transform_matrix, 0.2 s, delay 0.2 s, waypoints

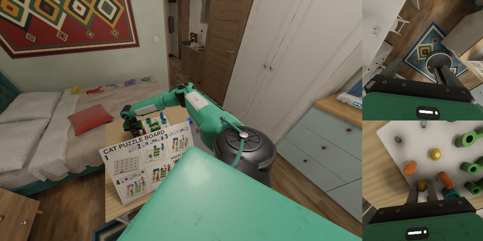R 678 -342 32, 1 1 -100, -72 -70 -1, 23. L 520 461 446, 0 0 -100, 0 -100 0, 110. Base. Head -55 43. Camera 103 -68 695, 42 -60 -68, -82 -57 0
right matrix: 0.698 -0.716 0.012 0.678 -0.716 -0.698 0.006 -0.342 0.004 -0.013 -1.000 0.032; gripper: 0.023
left matrix: 1.000 0.000 -0.003 0.520 0.000 -1.000 -0.001 0.461 -0.003 0.001 -1.000 0.446; gripper: 0.110
base: 0.000 0.000 0.000
head: -0.961 0.751

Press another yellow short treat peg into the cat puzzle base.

right matrix: 0.693 -0.721 0.009 0.677 -0.721 -0.693 0.014 -0.342 -0.004 -0.016 -1.000 0.034; gripper: 0.035
left matrix: 1.000 0.000 -0.001 0.519 0.000 -1.000 -0.001 0.461 -0.001 0.001 -1.000 0.447
